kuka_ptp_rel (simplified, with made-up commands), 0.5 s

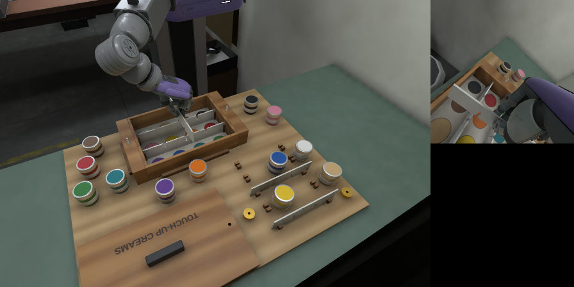R joints 36 83 146 32 -103 -123, 550 -251 924, 3 0 -100, 2 100 0, 0, tips 15 41 122, 24 54 121, 6 55 123, -8 28 66, -17 31 58. Torso joints 700. Base. Camera 1060 -397 1384, -59 30 -75, 45 89 0

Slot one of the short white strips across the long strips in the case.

PTP_REL {A1 0.30, A2 -1.58, A3 -2.4, A4 0.23, A5 2.01, A6 -1.27}
